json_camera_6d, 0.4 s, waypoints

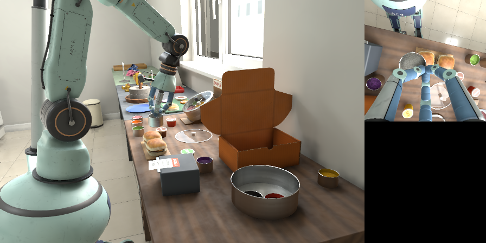R -94 -33 1012, -28 91 29, 4 -29 95, 0, tips 0 -7 146, 6 4 145, -5 4 145. Base. Camera 444, -5 -95 -30
{"arm": {"position": [-0.094, -0.033, 1.012], "rotation": [-0.960, -0.278, -0.044, 0.041, -0.294, 0.955], "gripper": 0.000, "thumb": [0.000, -0.007, 0.146], "index": [0.006, 0.004, 0.145], "middle": [-0.005, 0.004, 0.145]}, "base": [0.000, 0.000, 0.000]}

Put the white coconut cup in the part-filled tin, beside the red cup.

{"arm": {"position": [-0.063, -0.005, 0.922], "rotation": [-0.929, -0.201, -0.310, -0.257, -0.252, 0.933], "gripper": 0.014, "thumb": [0.000, 0.010, 0.135], "index": [-0.013, -0.010, 0.129], "middle": [0.015, -0.009, 0.129]}, "base": [0.000, 0.000, 0.000]}
